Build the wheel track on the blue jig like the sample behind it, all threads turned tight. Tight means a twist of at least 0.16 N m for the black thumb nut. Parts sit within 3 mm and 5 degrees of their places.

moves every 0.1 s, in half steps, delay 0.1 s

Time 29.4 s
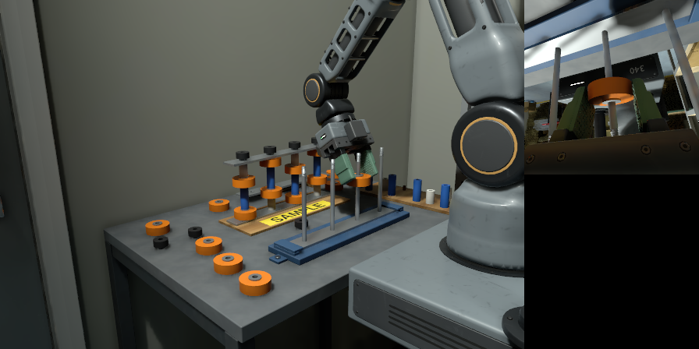C515 R546558452528584453586500552046e568457424

R500566500
R500552500
R500534500
R500522500500500500511
hold
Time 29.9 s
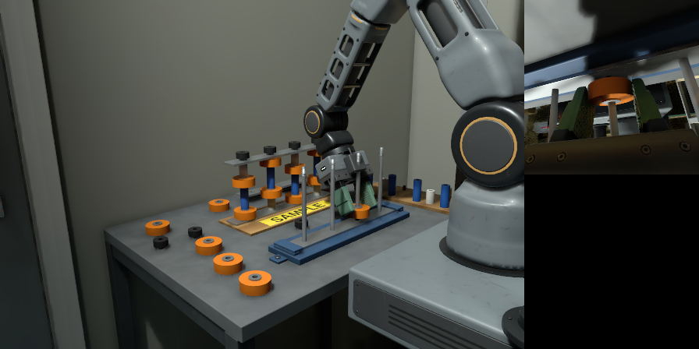C515 R546572452528584454586500552046e562463433

hold
hold
hold
hold
hold
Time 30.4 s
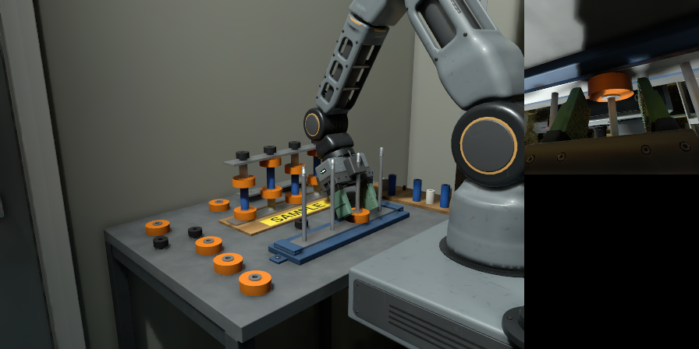C515 R546573452528584453586500552057e561463434

hold
R502478501
R500454500
R500432500
R500418500500500500472
R502402501
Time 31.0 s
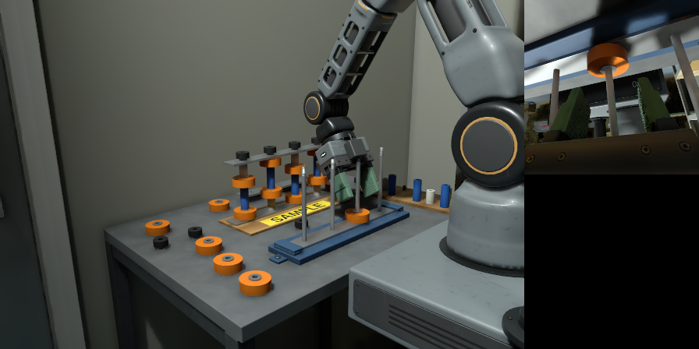C515 R546562452528584454586500552057e565460429

R503392503
R510390509500496500500
R521398519500494500500
R542422535498494499500
R560452551499494498500
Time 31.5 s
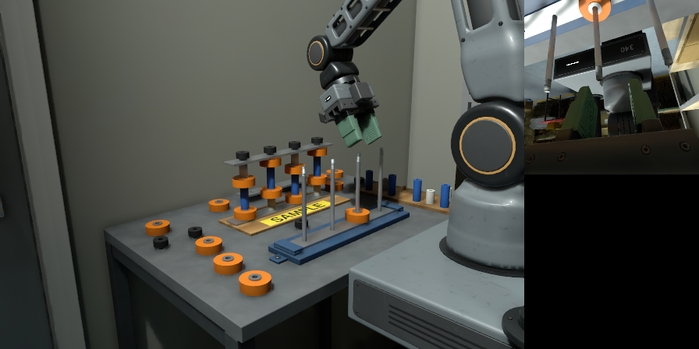C515 R549535455528585455584500554035e574453415

R573490564499492498500
R578520567500490500500
R580542568500490500500
R580554568501490498500
R577562563501490498500
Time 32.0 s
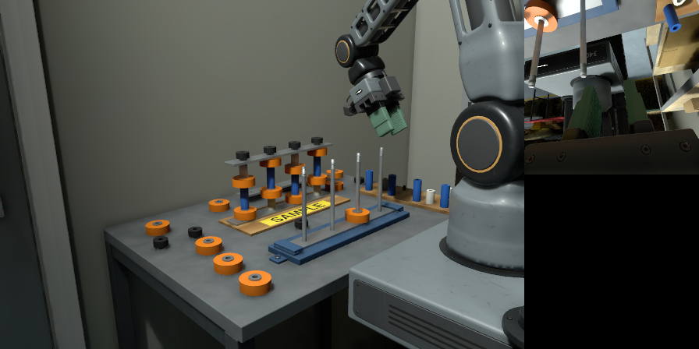C515 R568537471532584457580500560029e577454421

R573564562500490500500
R568566558500492500500
R560568551500494500500
R543560536
R523544520502496499500
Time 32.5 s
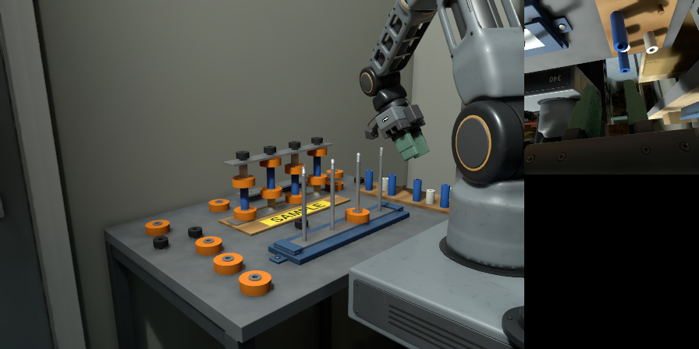C515 R585553486534584458576501564029e579462438

R508526507
hold
hold
hold
R501514502
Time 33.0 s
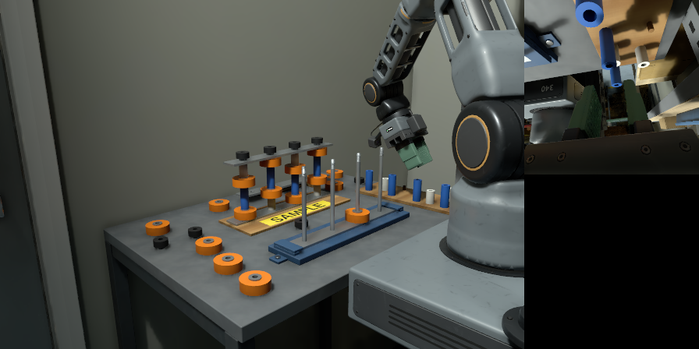C515 R587558488536584459576500565029e580464442

R501530502
R501546502
R502552501
R500546500
R500532500
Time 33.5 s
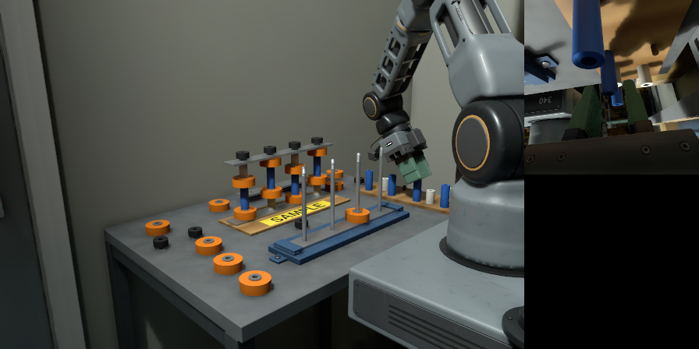C515 R587567488536584459576500565029e579467446

R500514500
R500504500
hold
R500500500500500500471
hold
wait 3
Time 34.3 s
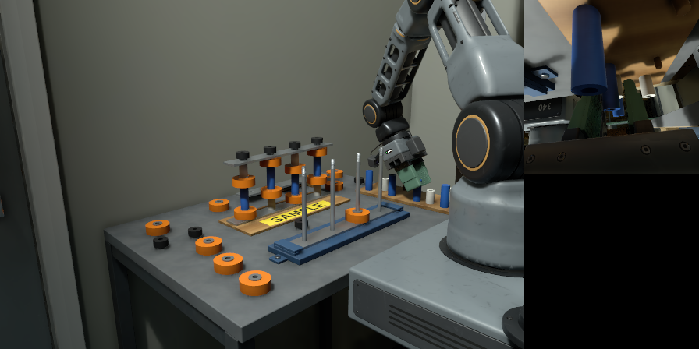C515 R587570488536584459576500565027e579469448

hold
hold
hold
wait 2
R500486500
R500468500
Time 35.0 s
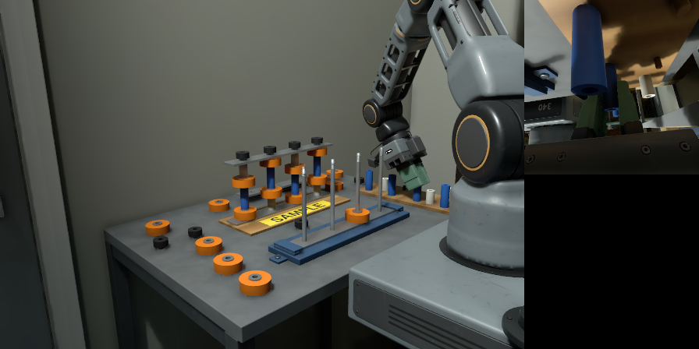C515 R587570488536584459576500565016e579469448

R498440499
R493420496
R484406489
R476404482
R464410474
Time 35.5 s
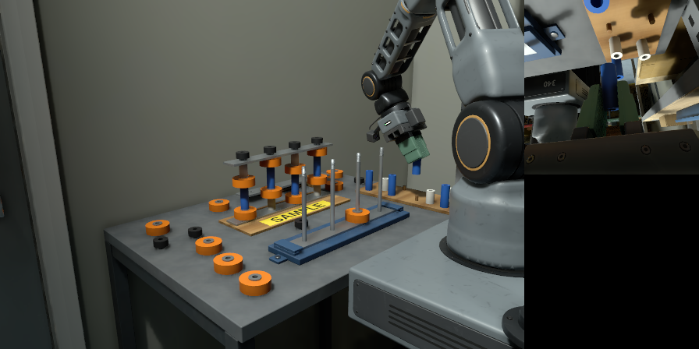C515 R585551487535584460576499566016e580463439

R452420465
R439434454
R430448448
R421462443
R417474442
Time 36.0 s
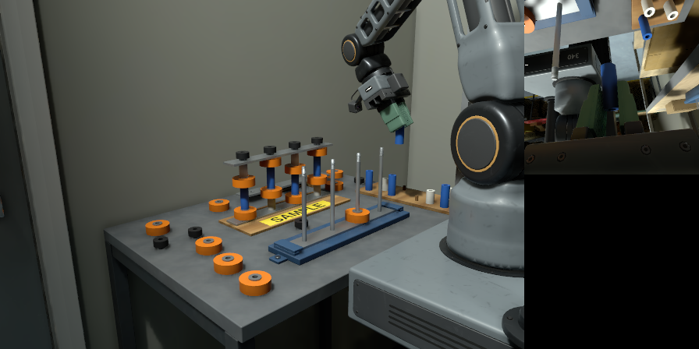C515 R571533475536584460575499566016e578455424

R416486439
R416496439
R421502443
R428506449
R445508460
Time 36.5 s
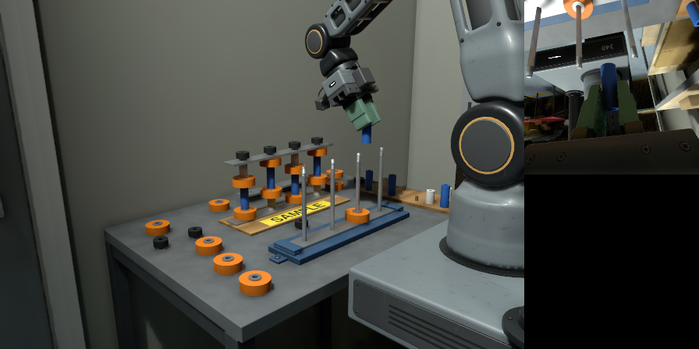C515 R550531460536584460575499566016e574453416

R461506471
R479504485
hold
hold
hold
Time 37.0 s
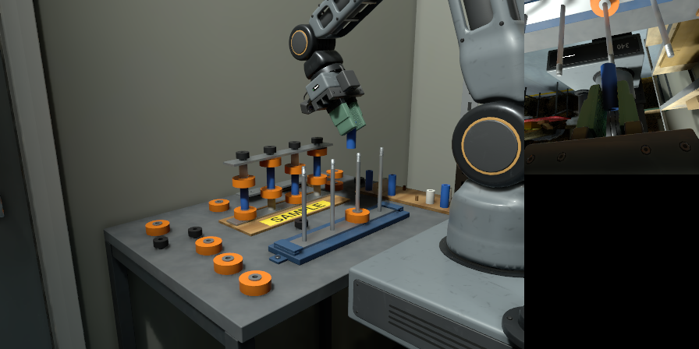C515 R543532454536584459575500566016e572453415

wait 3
R506502493
R514502488
R516504488
R513506491
R506508495
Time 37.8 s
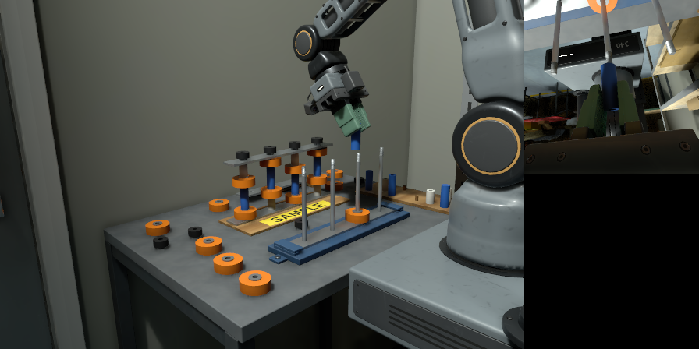C515 R545532453535584460576500566016e574453413

R503508497
R500510500
R500516500
R500528500
R500536500
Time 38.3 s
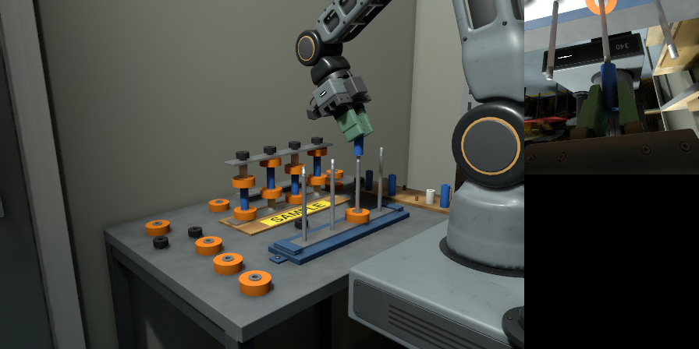C515 R546535452535584459576500566016e574453414

R500526500
R500510500
hold
hold
R500514500
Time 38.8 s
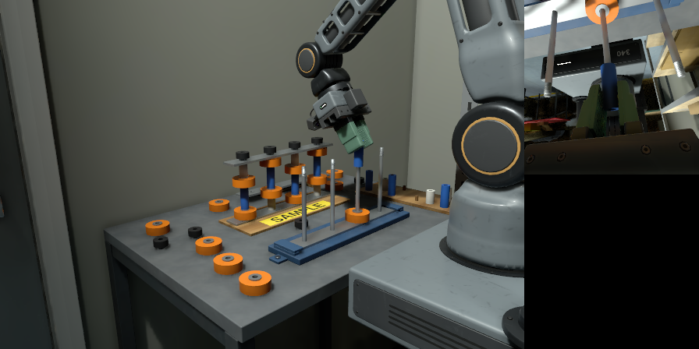C515 R546540452536584459575500566016e572454416

R500532500
R500558500
R500576500
R500580500
R500570500
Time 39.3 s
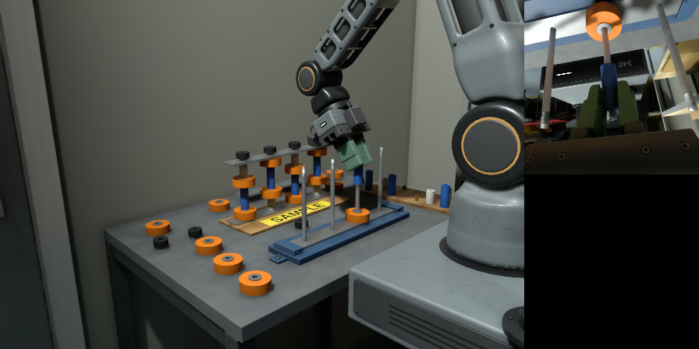C515 R546551452536584459575500566016e568456421

R500550500
R500530500500500500510
R500512500
hold
hold
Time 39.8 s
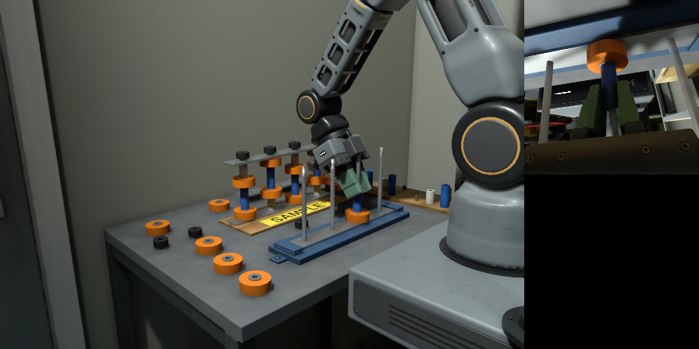C515 R546563452536584459575500566016e564459427

hold
hold
hold
hold
R500482500
R500462500
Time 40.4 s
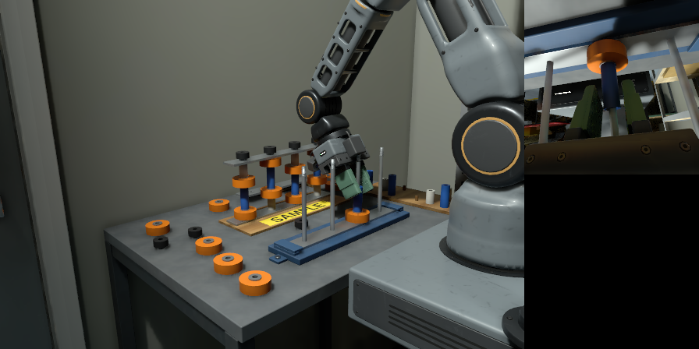C515 R546563452536584459575500566026e564459427

R500438500
R500418500500500500503
R500404500
R502400501
R512410510
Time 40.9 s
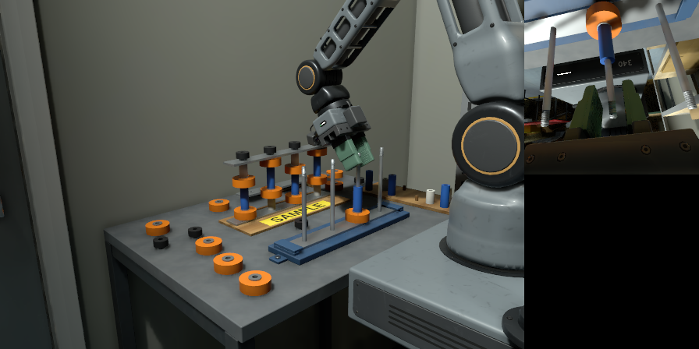C515 R546546452536584459575500566026e570455418

R526432518
R549470531
R568502544500500500500
R581524550
R586532553
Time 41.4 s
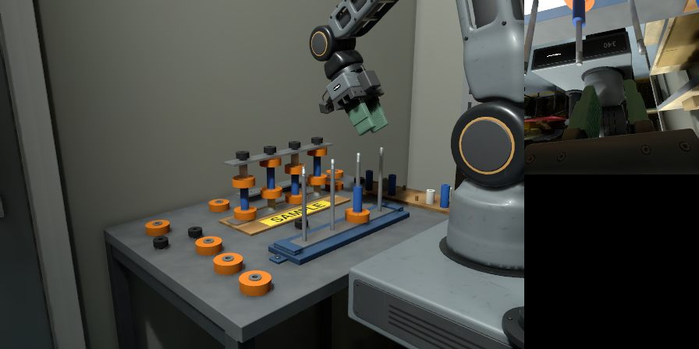C515 R553532457535584459576500565029e576453414

R586536555
R586536555
R588536556
R586538555
R583546552
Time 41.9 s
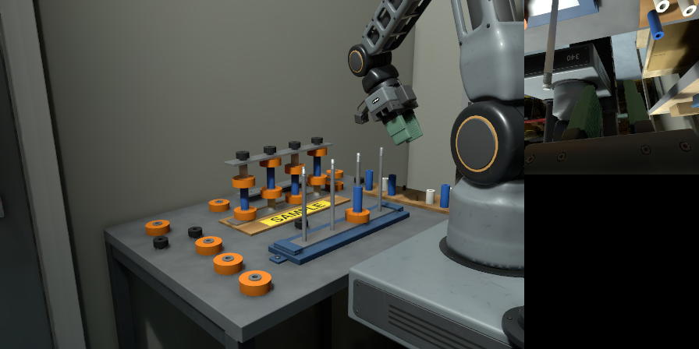C515 R577541472535584459576500565029e579455423

R574554547
R551568532
R528580517
R508568507
R501546502
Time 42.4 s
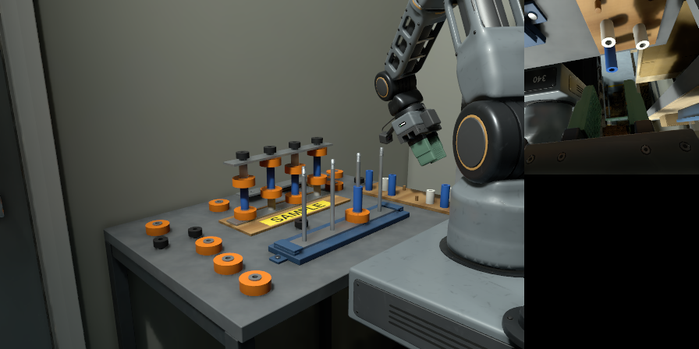C515 R593557482535584459576500565029e582461438

R500522500
hold
hold
hold
R500514500
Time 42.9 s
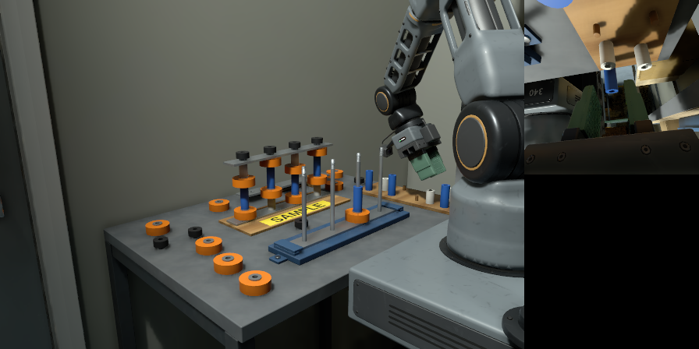C515 R593563483536584459576500565029e582464441

R500530500
R500548500
R500552500
R500544500
R500530500
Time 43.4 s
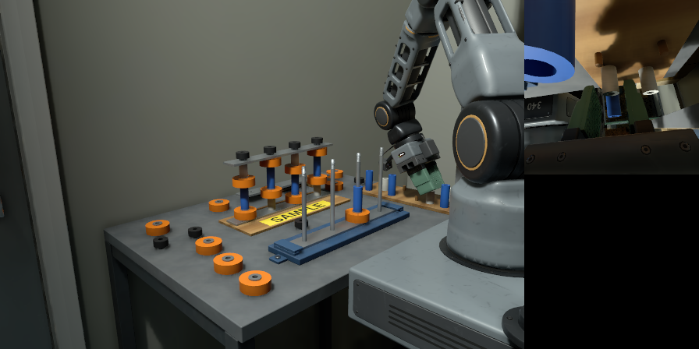C515 R593573483536584459576500565029e582467446

R500514500
hold
hold
R500500500500500500470
hold
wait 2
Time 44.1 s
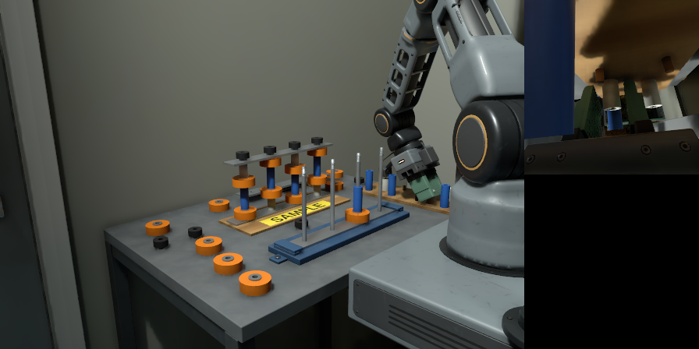C515 R593575483536584459576500565028e581469448

hold
hold
hold
hold
R500484500
R498464499
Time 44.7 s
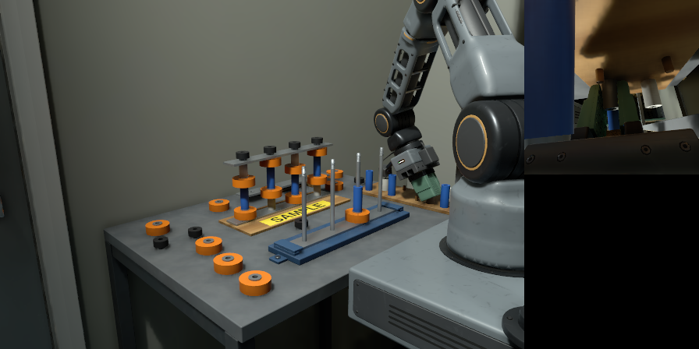C515 R593575483536584459576500565016e581469448

R489438497
R478418491
R459408483
R443414474
R430422470
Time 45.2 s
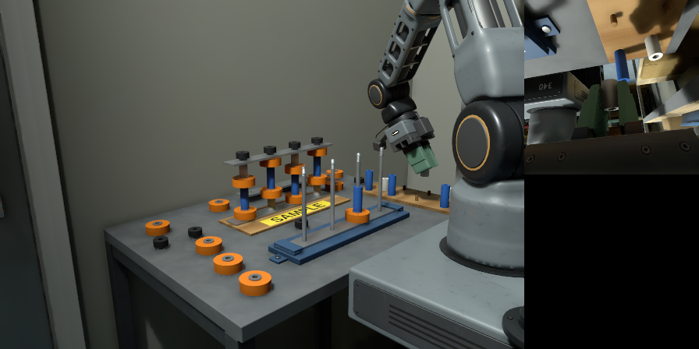C515 R589559481536584460576499565016e580461438

R424428467
R421434466
R417438464
R419448465
R426462469
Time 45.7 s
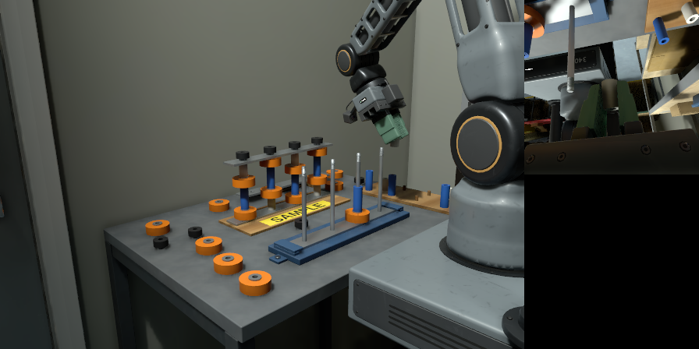C515 R567538471536584460575499566016e576455424

R448486478
R471506487
R489512495
R496506499
hold
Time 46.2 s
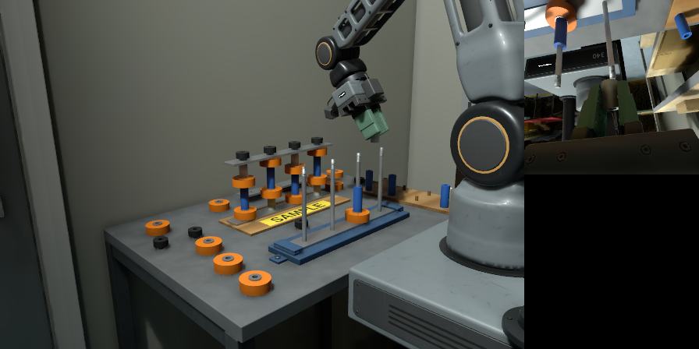C515 R557536467536584459575500566016e574455421

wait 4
R511504491
R522508484
R519510487
R506510495
R500512500
